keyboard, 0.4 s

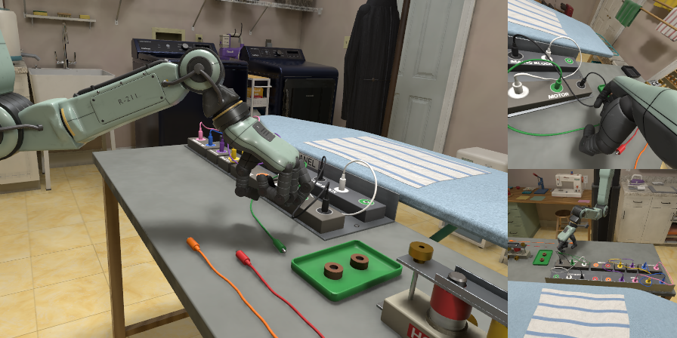R 47 276 646, 3 100 8, 95 0 -32, 26, tips 22 25 129, 22 88 130, 8 52 90, -13 48 79. Base. Camera 329, 2 31 95, 100 -6 0

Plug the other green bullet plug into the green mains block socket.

> a4 f5 s15 i8 e29 l4
